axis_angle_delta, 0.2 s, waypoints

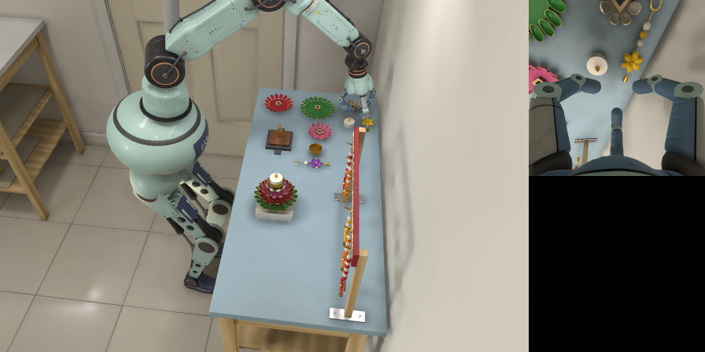R 573 179 76, 18 -4 -98, 97 -18 18, 49, tips 0 -33 133, 28 16 133, -28 16 133. Base. Camera 507 -1154 1145, -14 67 -73, 98 19 -1

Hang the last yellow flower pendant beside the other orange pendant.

position: 1.3 3.6 -2.0; rotation: -0.03 0.52 0.86 6.8; gripper: 4.8; thumb: 0.0 0.0 0.0; index: -0.1 0.0 0.0; middle: 0.0 0.0 0.0
